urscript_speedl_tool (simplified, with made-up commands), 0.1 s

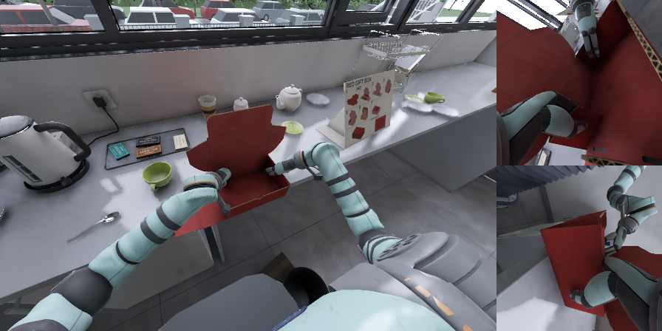R 122 497 426, -27 79 54, -91 -4 -41, 6, tips 11 34 103, 17 52 105, 3 53 104. L -68 490 354, -13 95 29, -44 21 -87, 0, tips 14 -41 103, 18 -51 104, 5 -51 104. Base. Head -25 42. Camera 1380, 4 74 67, 100 -5 0

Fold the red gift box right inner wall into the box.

right: speedl(in_tool([0.000, 0.000, 0.000, 0.00, 0.00, 0.00]), a=5)
right: rq_move(227)
right: set_thumb([-0.002, -0.009, 0.003])
right: set_index([0.000, 0.000, 0.000])
right: set_middle([0.000, 0.012, 0.001])
left: speedl(in_tool([0.000, 0.000, 0.000, 0.00, 0.00, 0.00]), a=5)
left: rq_move(255)
left: set_thumb([0.000, 0.000, 0.000])
left: set_index([0.000, 0.000, 0.000])
left: set_middle([0.000, 0.000, 0.000])
set_base([0.000, 0.000, 0.00])
set_head([0.00, 0.00])
